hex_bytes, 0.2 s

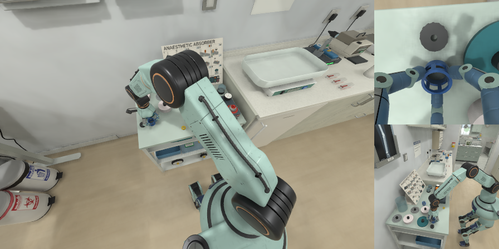R -224 649 420, 0 100 0, 31 0 95, 36, tips 0 -25 146, 22 13 146, -23 14 146. Base. Head -20 59. Camera 681, 0 86 52, 100 0 0

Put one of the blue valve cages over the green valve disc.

7948156FD800800800D99800800800800800800800800800800800800800800
